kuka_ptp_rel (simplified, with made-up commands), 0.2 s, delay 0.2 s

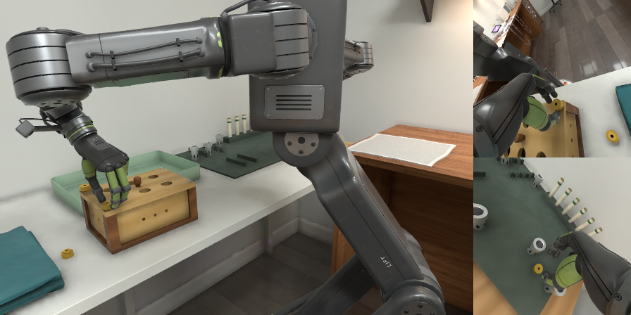R joints 104 132 -118 64 127 -53 -73, 50 -734 840, 0 0 -100, 98 -20 0, 35, tips 15 22 124, 24 72 125, 6 72 125, -10 40 66, -21 40 59. L joints 86 30 -105 84 113 -101 -139, 400 176 885, -1 -1 -100, 98 -22 -1, 26, tips 12 -27 123, 24 -71 126, 6 -65 124, -10 -42 58, -22 -41 53. Torso joints 435. Base. Camera -26 768 1192, 22 -92 -31, -97 -22 -3

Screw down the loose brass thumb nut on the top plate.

R: PTP_REL {A1 -0.22, A2 0.10, A3 0.17, A4 0.27, A5 -0.02, A6 0.06, A7 0.13}
L: PTP_REL {A1 -0.76, A2 3.36, A3 1.40, A4 -0.48, A5 4.11, A6 4.13, A7 9.67}
L: GRIP(31.2)
L: SET_middle({middle_x 0.0, middle_y 1.7, middle_z -0.2})
L: SET_ring({ring_x 0.1, ring_y 0.2, ring_z 1.3})
L: SET_little({little_x -0.3, little_y 0.0, little_z 1.2})
